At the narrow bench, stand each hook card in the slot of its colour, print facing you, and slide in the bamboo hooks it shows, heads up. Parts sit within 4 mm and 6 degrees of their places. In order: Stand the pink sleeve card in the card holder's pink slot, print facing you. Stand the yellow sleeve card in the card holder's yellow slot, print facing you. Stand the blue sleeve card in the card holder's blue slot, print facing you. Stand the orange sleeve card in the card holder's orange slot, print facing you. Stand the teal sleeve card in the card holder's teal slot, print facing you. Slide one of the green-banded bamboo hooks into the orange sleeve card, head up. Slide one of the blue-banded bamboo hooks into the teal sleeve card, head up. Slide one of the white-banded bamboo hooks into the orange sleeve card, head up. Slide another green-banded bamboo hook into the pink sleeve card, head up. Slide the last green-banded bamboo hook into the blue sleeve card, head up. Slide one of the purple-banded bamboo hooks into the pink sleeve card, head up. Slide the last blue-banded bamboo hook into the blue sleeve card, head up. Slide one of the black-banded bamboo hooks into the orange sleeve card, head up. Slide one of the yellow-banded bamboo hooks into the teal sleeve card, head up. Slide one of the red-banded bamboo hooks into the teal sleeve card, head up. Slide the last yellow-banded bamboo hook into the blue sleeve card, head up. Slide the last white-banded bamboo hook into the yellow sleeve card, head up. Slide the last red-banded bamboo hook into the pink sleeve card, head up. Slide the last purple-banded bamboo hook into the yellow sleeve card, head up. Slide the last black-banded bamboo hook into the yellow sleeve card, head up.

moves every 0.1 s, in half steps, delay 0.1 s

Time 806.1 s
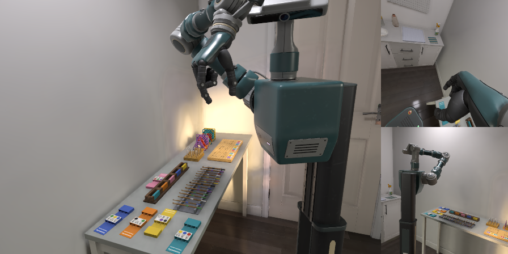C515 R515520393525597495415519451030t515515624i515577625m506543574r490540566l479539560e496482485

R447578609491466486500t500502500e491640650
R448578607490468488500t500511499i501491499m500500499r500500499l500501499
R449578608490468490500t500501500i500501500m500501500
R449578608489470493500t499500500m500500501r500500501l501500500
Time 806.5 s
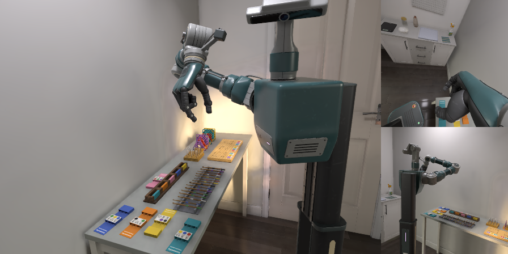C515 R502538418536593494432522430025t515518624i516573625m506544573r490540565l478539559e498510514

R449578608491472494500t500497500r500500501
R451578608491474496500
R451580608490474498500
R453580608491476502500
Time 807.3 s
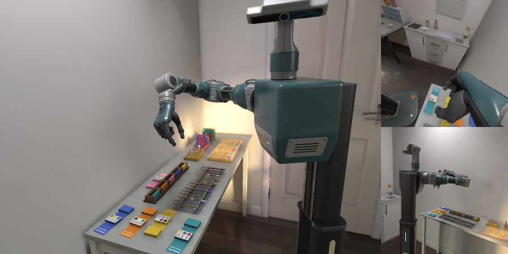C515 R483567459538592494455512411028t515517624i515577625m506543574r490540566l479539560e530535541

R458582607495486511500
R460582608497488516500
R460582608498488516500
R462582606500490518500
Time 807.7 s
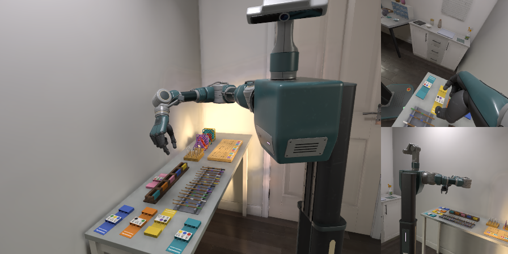C515 R473586483529595493463505407028t515517624i515577625m506543574r490540566l479539560e538537543

R462584604502492521500
R464586605503494523500
R466584605505496524500
R466584605507496526500
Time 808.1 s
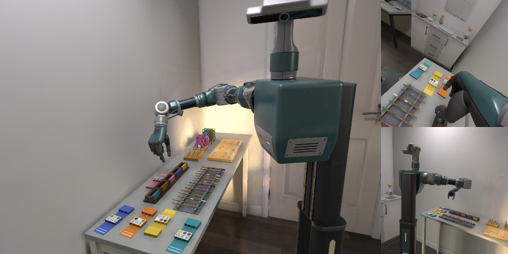C515 R464604505515599495466500406028t515517624i515577625m506543574r490540566l479539560e541539544

R469586604508496528500
R469588602508498528500e489518495
R469588602510500531500
R469588602511500531500
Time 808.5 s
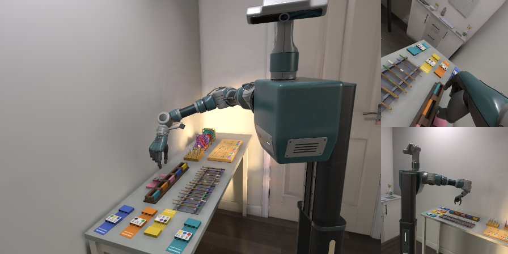C515 R457619523497600499466498406028t515517624i515577625m506543574r490540566l479539560e539543543

R474592601513500532500
R478590591514500530500
R482584580514500528500
R487566557512500521500
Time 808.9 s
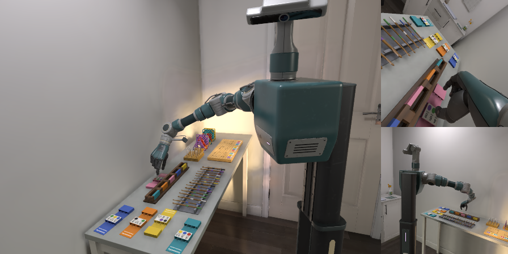C515 R451638543478597507466499406028t515517624i515577625m506543574r490540566l479539560e535552540

R492548535509500514500
R497524514505500507500
R502510502
hold
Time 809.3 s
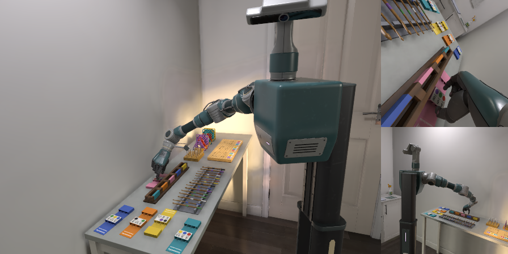C515 R449645548471595510466500406028t515517624i515577625m506543574r490540566l479539560e532557537

hold
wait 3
R505494497
hold
hold
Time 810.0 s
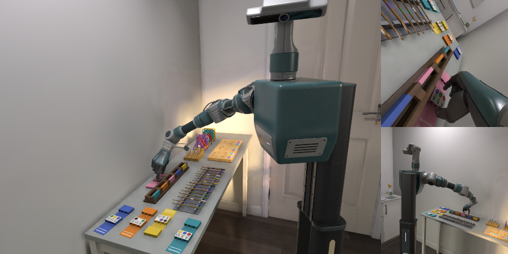C515 R449644548471595511466500406028t515517624i515577625m506543574r490540566l479539560e533557538

hold
R499502496500502502500
R495508497499502504500
R493512496
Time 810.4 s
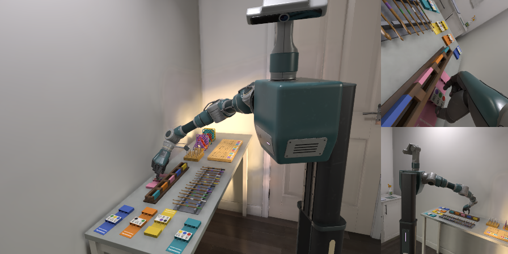C515 R449645548471595510465499406028t515517624i515577625m506543574r490540566l479539560e532558537

R495514497498500502500
R497512495
R501512496
R503508497
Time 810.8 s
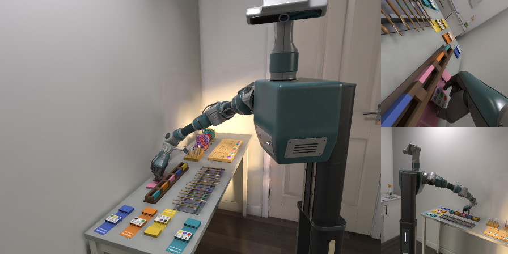C515 R447648547470595509465498406028t515517624i515577625m506543574r490540566l479539560e530561535

hold
hold
R502498498
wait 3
Rt500505500i500495500
hold
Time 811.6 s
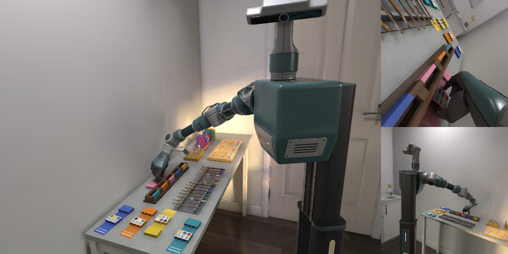C515 R447649548470595509465498406027t515518624i515576625m506543574r490540566l479539560e529562534

Ri500495500
Rt500499500i500498500
Rt500503500i500496499m500500499r500500499
Rt500505499i500494499m500500497r500500497l500500498
Rt500507499l500500497
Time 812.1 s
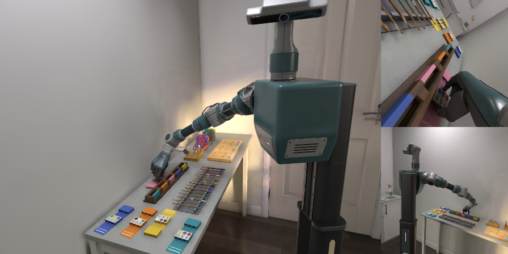C515 R447649548470595509465498406022t515520624i515572625m506543573r490540565l479539559e529561534

Rm500500497r500500497
Rm500500497r500500497l501500497
Rm500500497r500500497
Rm500500497l500501498
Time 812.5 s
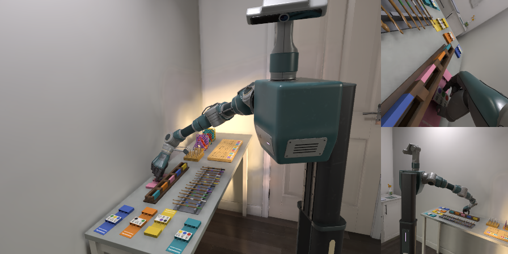C515 R447649548470595509465498406022t515521624i515572625m506543569r490540561l479539555e529561534

hold
Rm500501498r500501499l500501499
R503496497
R503494497
R503486497r500501499
R503462495502500502500
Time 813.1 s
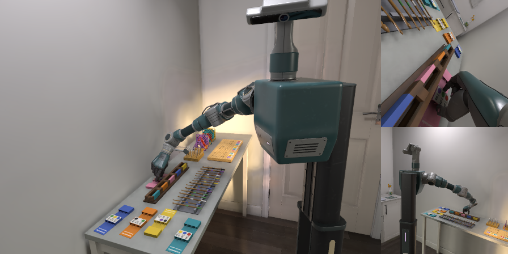C515 R447647548470595509465498406021t515522624i515571625m506544566r490541559l479540554e530561535

R502438492507500506500
R507428487522496513500i500496500
R511430480534490520500t500502500i500497500
R513444480536490520500t500501501i500498501m500499508r500499507l500499506
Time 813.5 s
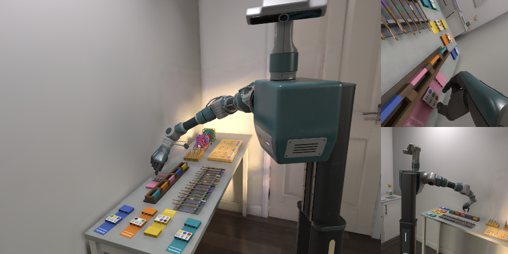C515 R448634546460589523468511406013t515527623i515566625m506544566r490541559l479540554e540549542

R507470485522494511500t500501501i500497500
R504492493t500502501i500496500
Rt500504500i500495500
Rt500505500i500496500
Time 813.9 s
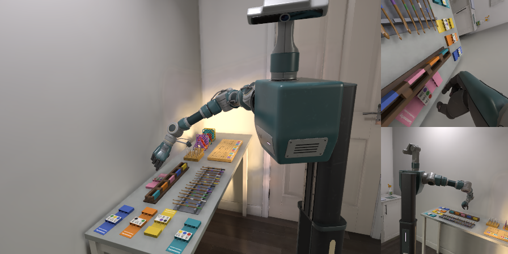C515 R448632545457586528469516406008t515529624i515562625m506543574r490540566l479539560e544545544

Rt500505500i501496500
Ri501495500
Rt499504500
Rt499504500i500495500
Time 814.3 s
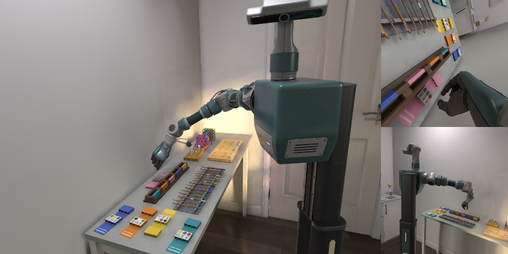C515 R449632545457586528469516406001t515534624i516557626m506543574r490540566l479539560e544545544

Rt500505500i500495500
Rt500505500i500495500
Rt500498500i500502500
R500506500495502497500t500491500i499511500
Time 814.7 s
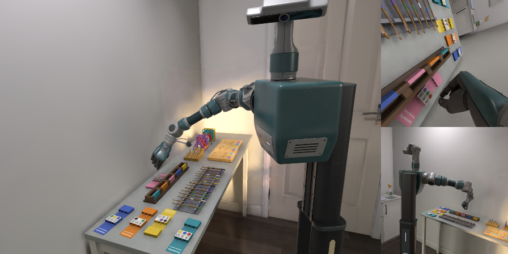C515 R449632545458586528469516406000t515537624i516554626m506543574r490540566l479539560e544545544

R499516504489504493500t500485500i499517499
R496530507480506489500t500482500i499521499
R496536509476506487500t500486500
R496540509476506489500t500492500
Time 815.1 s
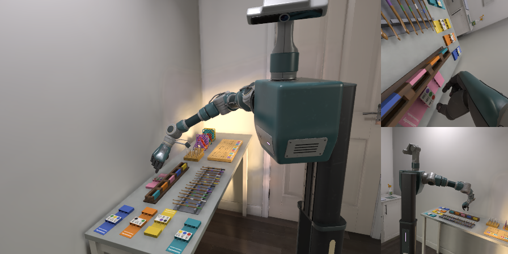C515 R448638547465592517467505406026t515518625i515575626m506543574r490540566l479539560e539551541

R496536507480506489500
R501532504487504493500
R502522500493502496500
R505514497
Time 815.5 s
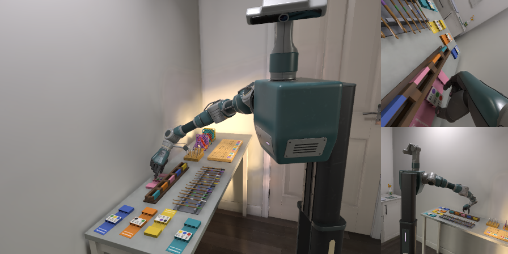C515 R447645548470595509465498407028t515517625i515577626m506543574r490540566l479539560e532559537

R503504497
hold
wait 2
R502502498
R502508498
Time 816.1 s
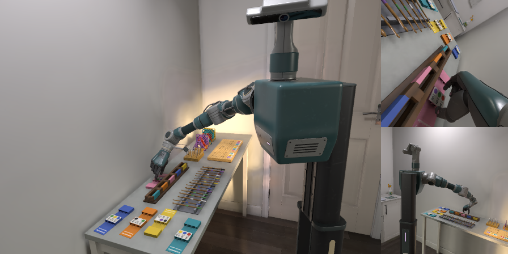C515 R447645548470595510465498407028t515517625i515577626m506543574r490540566l479539560e532560536

R502512498
R500512498502500500500
R500512498
R503510497
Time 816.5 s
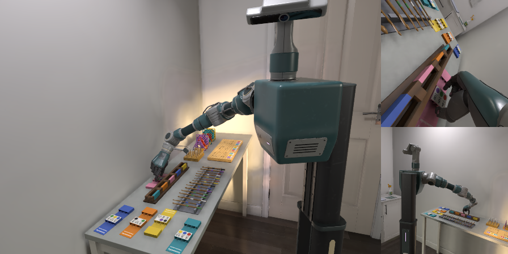C515 R447648548470595510465499406028t515517625i515577626m506543574r490540566l479539560e530562535

hold
R503500497
hold
hold
hold
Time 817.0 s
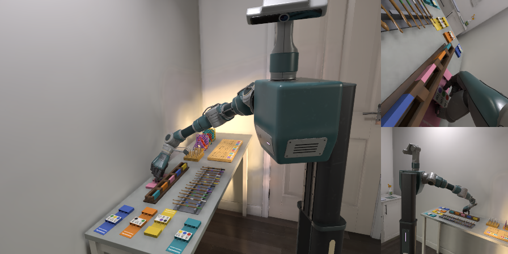C515 R447649548470595510465499407028t515517625i515576626m506543574r490540566l479539560e530562534

hold
hold
R503498497
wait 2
Rt500506500i500494500
R503498497
Rt500506500i500494500
Rt500500499
Rt501505499i501494499m500500499r500500499l500500499
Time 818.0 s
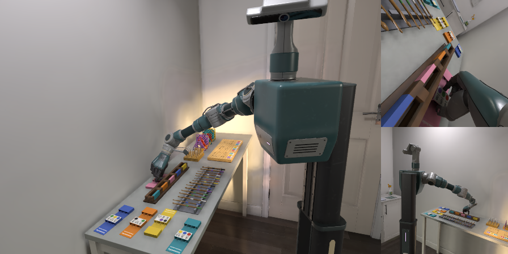C515 R447649548470595510465499407023t515520624i515572626m506543574r490540566l478539560e530562534

Rt501507499i501493499m500500497r500500497l500500497
Rl501500497
Rt500507499m500500497r500500497
Rm500500497r500500497l501501498
Rm500500497l500500498
hold
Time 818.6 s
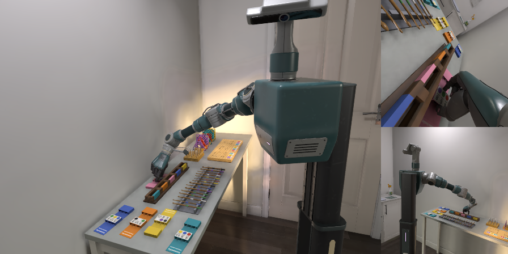C515 R447649548470595510465499407022t515521624i515572626m506543568r491540561l479540555e530562534

Rm500501498r499501498l500501498
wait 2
R503496497
R503494497
R502490498
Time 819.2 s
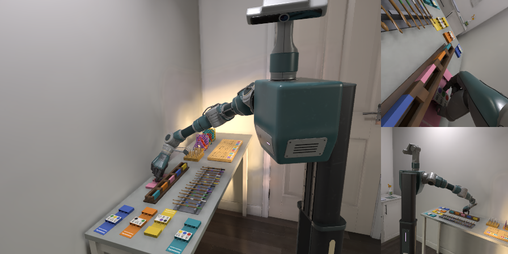C515 R447649547470595510465499406022t515521624i515572626m506544567r490541559l479541554e530562535

R502486498t500504500i500495499
R502484498l500499501
R503484497t500505499r500500501
R503488497m500500501
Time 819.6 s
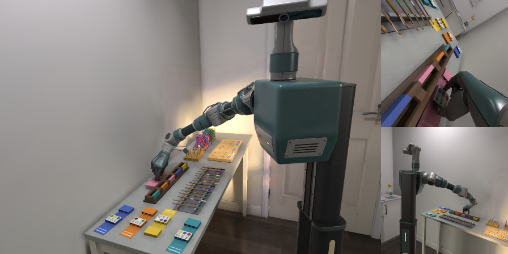C515 R447647547470595510465499407023t515520625i515572626m506544567r490541560l478540554e531561536

hold
hold
hold
R501480496502498500500
R501460494505498503500
